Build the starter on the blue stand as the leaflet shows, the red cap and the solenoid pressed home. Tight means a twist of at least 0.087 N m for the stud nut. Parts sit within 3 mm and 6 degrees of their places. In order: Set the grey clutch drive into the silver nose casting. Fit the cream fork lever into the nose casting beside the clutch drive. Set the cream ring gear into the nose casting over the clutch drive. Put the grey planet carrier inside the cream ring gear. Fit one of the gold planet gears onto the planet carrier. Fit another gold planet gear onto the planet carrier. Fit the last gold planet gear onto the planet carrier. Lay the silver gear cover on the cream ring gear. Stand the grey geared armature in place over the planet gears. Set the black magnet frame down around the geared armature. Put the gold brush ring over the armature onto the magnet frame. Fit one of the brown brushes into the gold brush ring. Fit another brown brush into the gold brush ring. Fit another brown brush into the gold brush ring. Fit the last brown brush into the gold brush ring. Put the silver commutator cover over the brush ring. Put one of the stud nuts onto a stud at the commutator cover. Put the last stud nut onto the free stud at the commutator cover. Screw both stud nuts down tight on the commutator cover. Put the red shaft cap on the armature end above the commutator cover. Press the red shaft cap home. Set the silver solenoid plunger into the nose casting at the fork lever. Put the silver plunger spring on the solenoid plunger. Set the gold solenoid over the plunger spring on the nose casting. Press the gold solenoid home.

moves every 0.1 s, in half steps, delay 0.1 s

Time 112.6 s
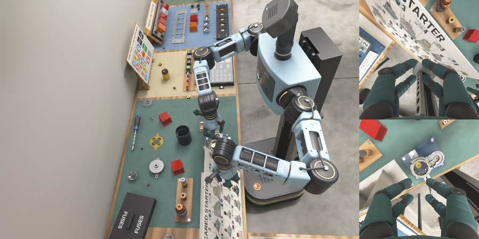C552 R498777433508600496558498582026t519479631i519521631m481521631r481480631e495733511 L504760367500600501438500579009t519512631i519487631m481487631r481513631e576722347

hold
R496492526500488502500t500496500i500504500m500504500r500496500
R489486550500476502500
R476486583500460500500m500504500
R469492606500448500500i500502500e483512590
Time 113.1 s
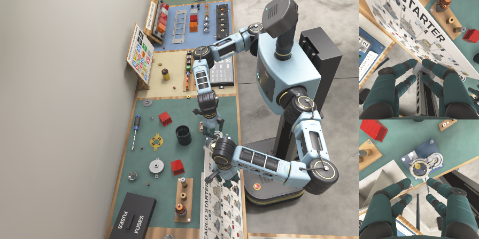C552 R498776435508600497554498584031t519476631i519523631m481523631r481477631e495733513 L504760367500600501438500579009t519512631i519487631m481487631r481513631e576722347

R462504623500440500500e487514604
R462516632500434500500
R461528634500432500500
R461536634500430500500
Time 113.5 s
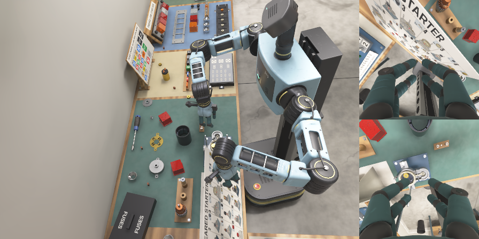C552 R492776453508600499527499596034t519475631i519525631m481525631r481475631e492734529 L504760367500600501438500579009t519512631i519487631m481487631r481513631e576722347

R461544634502430500500
R461546634502430500500
R461546634502430500500
R463546634502430500500
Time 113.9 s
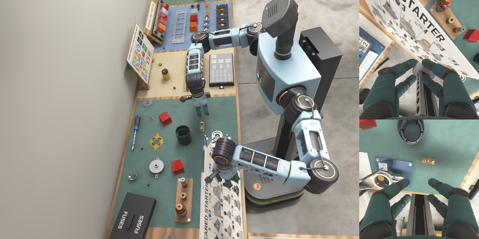C552 R486782473508600502489499599034t519475631i519525631m481525631r481475631e494737547 L504760367500600501438500579009t519512631i519487631m481487631r481513631e576722347

R462546632500430500500
R462546632500430500500
R462546632500430500500
R462546632502430502500
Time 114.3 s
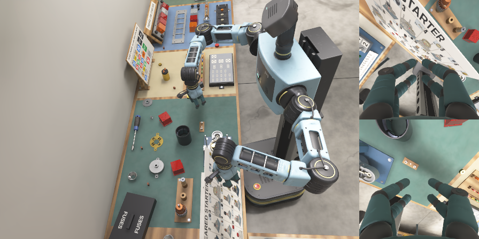C552 R479790494507600504453500588034t519475631i519525631m481525631r481475631e501738564 L504760367500600501438500579009t519512631i519487631m481487631r481513631e576722347

R462546632502430502500
R462546632502430500500
R462546632500430500500
R462548632500430500500
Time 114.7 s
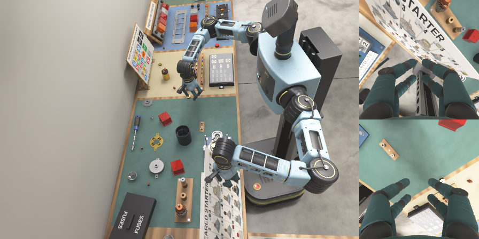C552 R473797515505600507423499564034t519475631i519525631m481525631r481475631e509737577 L504760368500600501438500579009t519512631i519487631m481487631r481513631e576722347

R462550630500430500500
R465554625502432500500
R470566603502436500500
R479578579500446502500
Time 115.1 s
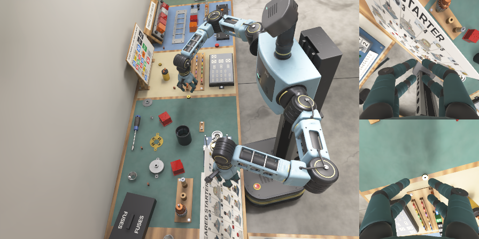C552 R467805535503600508405500531034t519475631i519525631m481525631r481475631e518737585 L504759368500600501438500579009t519512631i519487631m481487631r481513631e576722347

R488578548500462502500
R494566526
R498542511
hold
